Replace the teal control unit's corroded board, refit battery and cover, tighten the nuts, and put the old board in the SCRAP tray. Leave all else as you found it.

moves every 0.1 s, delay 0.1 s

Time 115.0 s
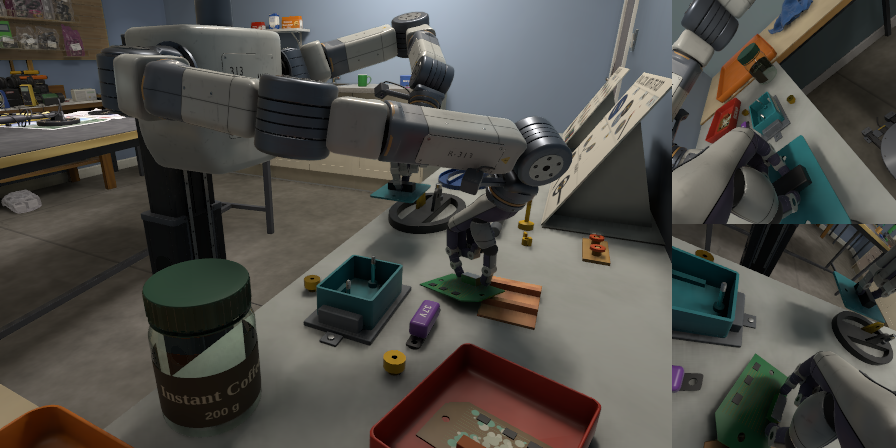C521 R555580406509599486451517586022t514521624i515572626m506544574r490540566l478540559e488515387 L534556459500600500548500588009t516470624i516437625m507455562r489457556l478459551e551484557

Rt500504500i500494500
Rt500504500i500494500
Rt500501500i500498500
Rt501505499i501494498
Rt501510498i502488497m500500497r500500497l501500498
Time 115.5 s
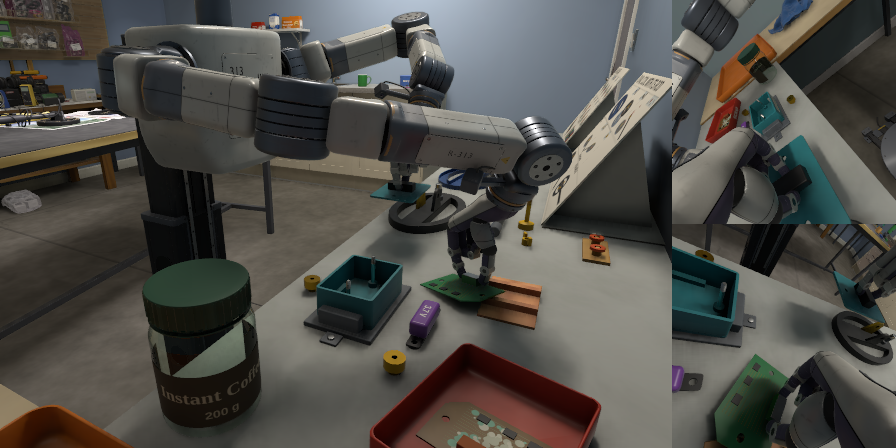C521 R555580406509599486451517586017t515524625i515568626m506544574r490540566l478540559e488515386 L534556459500600500548500588009t516470624i516437625m507455562r489457556l478459551e551484557

Rt501515496i502485495
R500499500i502486496m500500497r500500497l501500497
R500496500t501515496i502486496m500500497r500500497
R500492500m500500497r500500497l500500498
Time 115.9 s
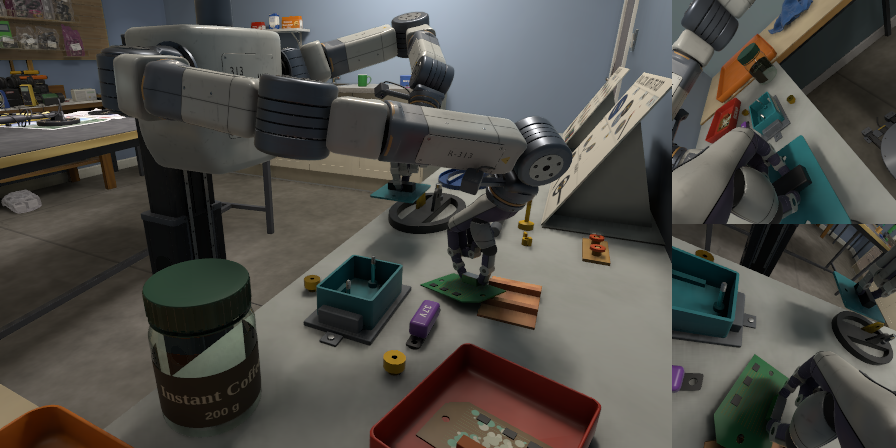C521 R555580406509599486451517586015t515525624i515566625m507544571r490540563l479540557e488515386 L534556459500600500548500588009t516470624i516437625m507455562r489457556l478459551e551484557

R500487500m500500497r500500497l500500498
R497481498501503500500
R491474496502508500500m500500497r500501497l500501498e486484480
R482469492503516500500
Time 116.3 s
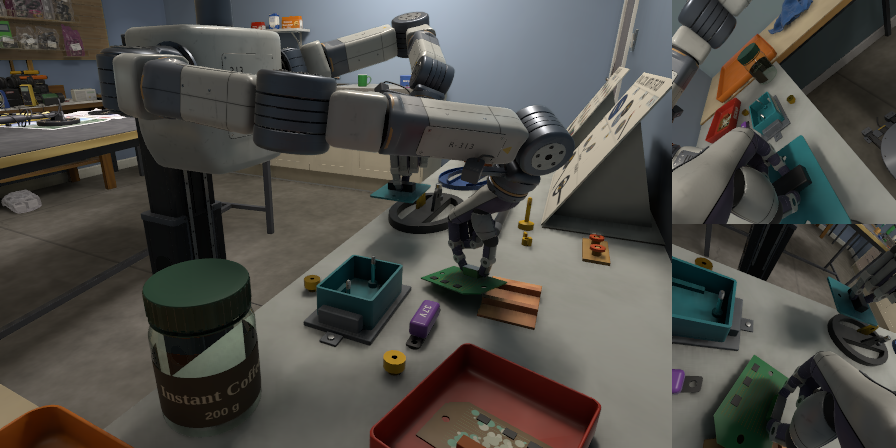C521 R555575406509599486452516586015t515525624i515566625m507544568r490540560l479540554e487513385 L534556459500600500548500588009t516470624i516437625m507455562r489457556l478459551e551484557

R472466487505524499500m500500497r500501498l500501498
R462470481506531499500
R453476477508536499500m500501498r499501499l500501498e429492443
R447486475508539500500e420495448
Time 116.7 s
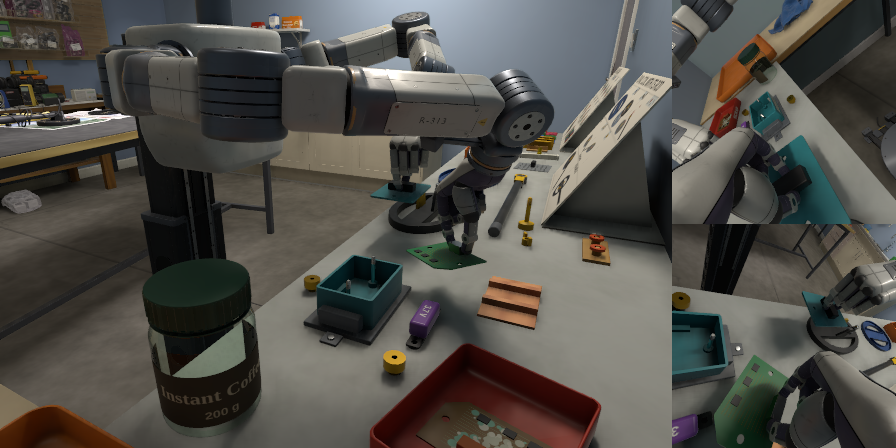C521 R543562401506599490485511598015t515525624i515566625m507544564r490541557l478541552e465507364 L534557459500600500548500588009t516470624i516437625m507455562r489457556l478459551e551484557

R444495475508539501500e415498457
R448502478507535502500r500501499e422501469
R456506482505529502500e435501481
R470508487503520502500
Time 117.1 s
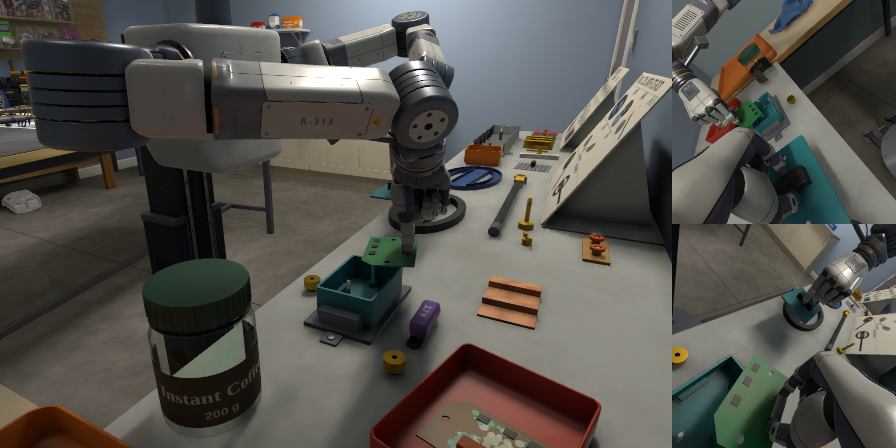C521 R524560393503600497529502596015t515525624i515566625m507545563r490542556l478542551e440506353 L534556459500600500548500588009t516470624i516437625m507455562r489457556l478459551e551484557

R483509493502512502500
R493509496
R498507499
R500504499500500500500
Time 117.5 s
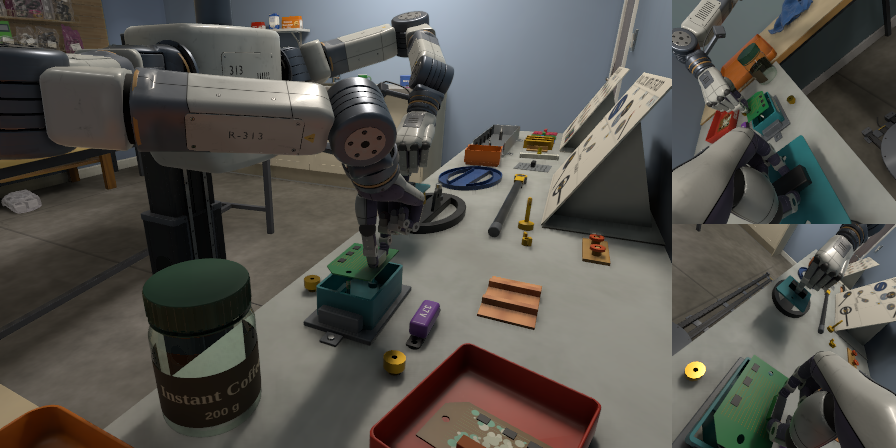C521 R515563390501600500548500588015t515525624i515566625m507545563r490543556l478542551e427507351 L534556459500600500548500588009t516470624i516437625m507455562r489457556l478459551e551484557

hold
hold
hold
hold
R501501501501500501500
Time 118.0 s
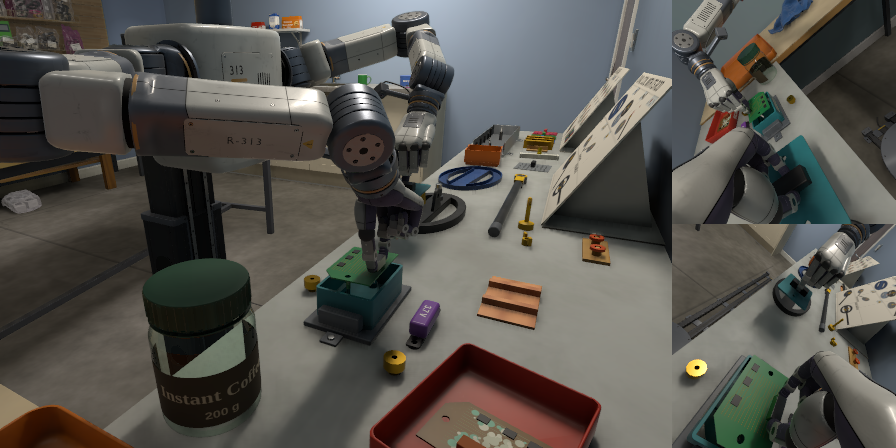C521 R515564390501600500548500588015t515525624i515566625m507545563r490543556l478542551e427507351 L534556459500600500548500588009t516470624i516437625m507455562r489457556l478459551e551484557

R501502501502501501500
R501504501
R500506500
R500507500
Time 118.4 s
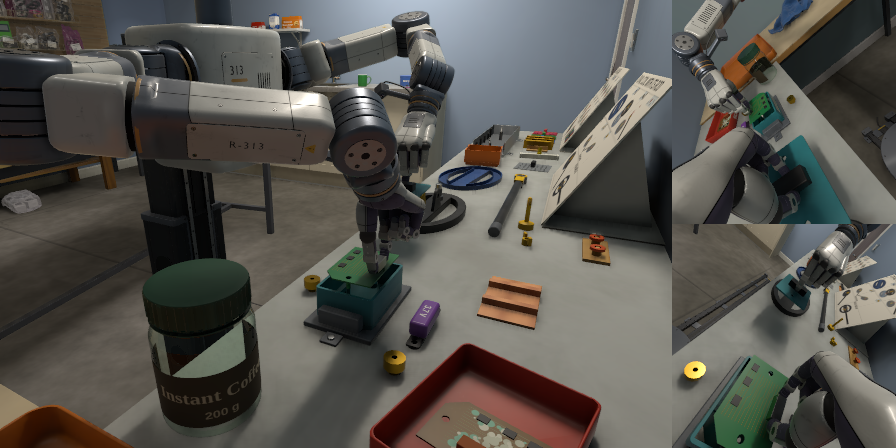C521 R515565390500600502549499587015t515525624i515566625m507545563r490543556l478542551e428508351 L534556459500600500548500588009t516470624i516437625m507455562r489457556l478459551e551484557

R500507500
R500506500
R500507500
R500506500500500501500t503514497
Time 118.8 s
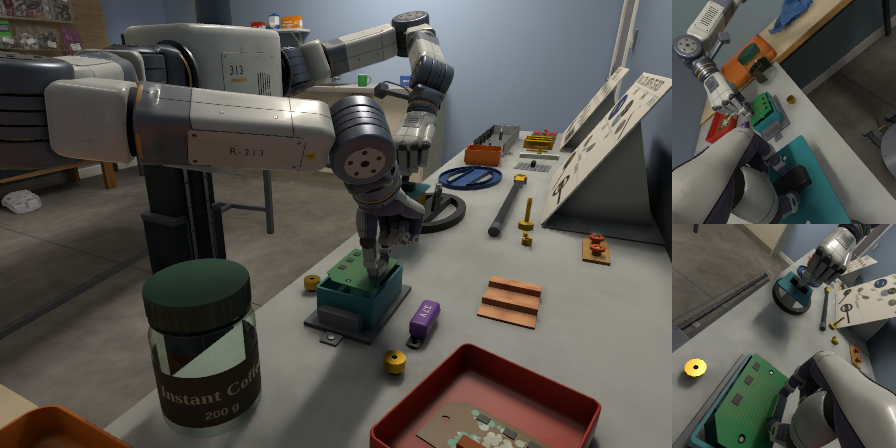C521 R516567390500600501549499587015t514525624i515566625m507545563r490543556l478542551e428509351 L534556459500600500548500588009t516470624i516437625m507455562r489457556l478459551e551484557

hold
hold
R500500500500500500500
hold
hold
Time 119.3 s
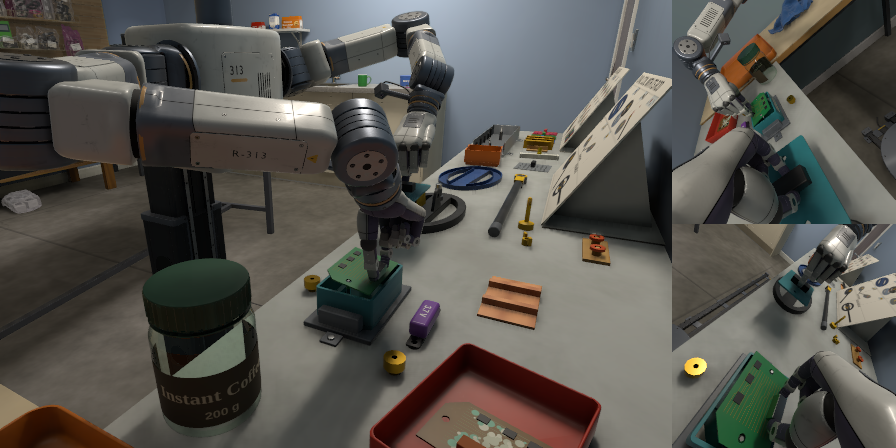C521 R516568390499600501549499587015t515525624i515566625m507545563r490543556l478542551e428509351 L534556459500600500548500588009t516470624i516437625m507455562r489457556l478459551e551484557

hold
R500500500
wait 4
Rt501507499i501493499
Rt500499500i500501500
Rt500498500i500502500
Rt500496500i500504500
Rt500496500i500504500
Ri500504500m500500501r500500501l500500501
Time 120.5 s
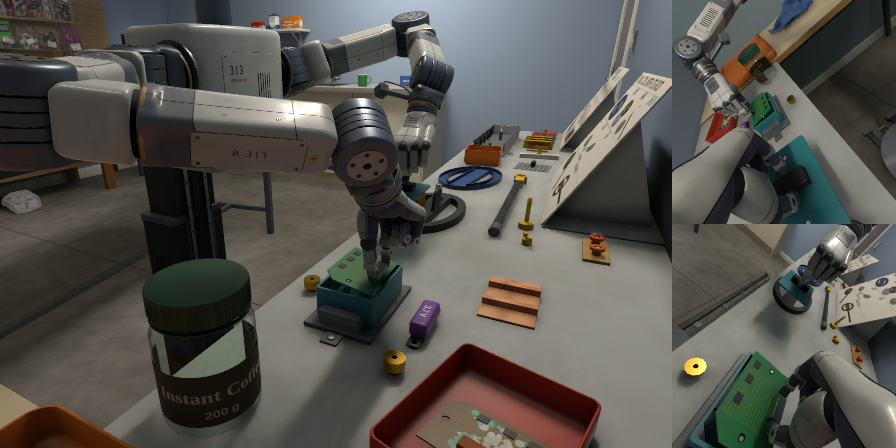C521 R516568390499600501549499587020t515522624i515569626m507545563r490543556l478542551e428509351 L534556459500600500548500588009t516470624i516437625m507455562r489457556l478459551e551484557

Rt500499500i500503500m500499505r500500503l500498504
Rm500500506r500499503l500499503
R499499500500501500500m500500506r500498506l501498505
R498498501500503500500m500500505l501500503
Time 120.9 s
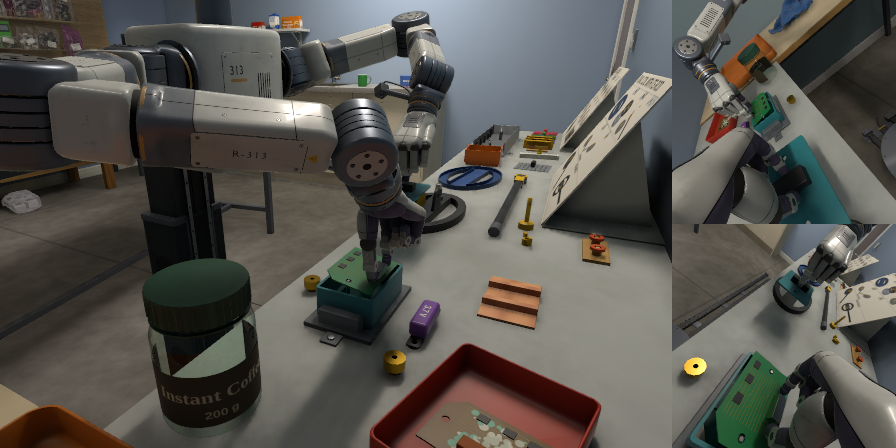C521 R516568390499600501549499587024t515520624i515573626m507544567r490542559l478540554e428509351 L534556459500600500548500588009t516470624i516437625m507455562r489457556l478459551e551484557

R497495502500507500500m500499505r500500504l500500503
R496493503500511500500r500500502l500500502
R495493503500512500500r500500502
R495494503500510500500l501500501
